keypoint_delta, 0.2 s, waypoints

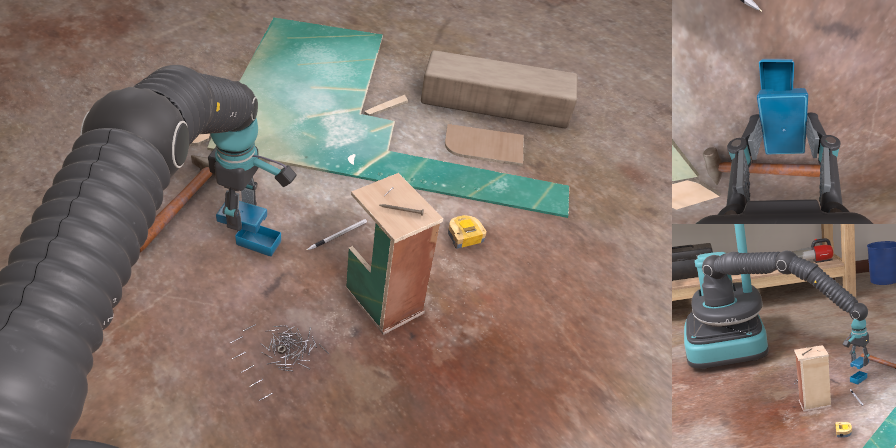R -143 900 902, 0 100 0, -35 0 -94, 49. Camera 982, 2 72 70, 100 -3 0

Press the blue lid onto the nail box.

R503500510499499490501499510
